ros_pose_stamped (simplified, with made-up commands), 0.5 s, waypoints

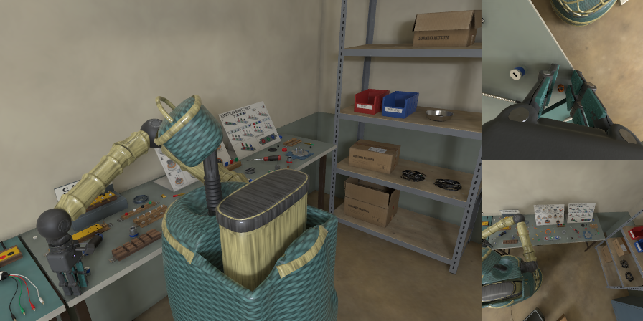R 408 297 21, -1 0 -100, -61 79 0, 26. Base. Camera -514 489 735, 63 -67 -39, -75 -66 -6
pose: {position: {x: 0.4076, y: 0.2971, z: 0.0208}, orientation: {x: 0.322, y: -0.947, z: -0.001, w: 0.003}}
gripper: {position: 0.0256}
base: {forward: 0.0000, left: 0.0000, turn_left: 0.000}

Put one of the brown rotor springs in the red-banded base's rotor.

pose: {position: {x: 0.4078, y: 0.2971, z: 0.0217}, orientation: {x: 0.322, y: -0.947, z: -0.001, w: 0.003}}
gripper: {position: 0.0088}
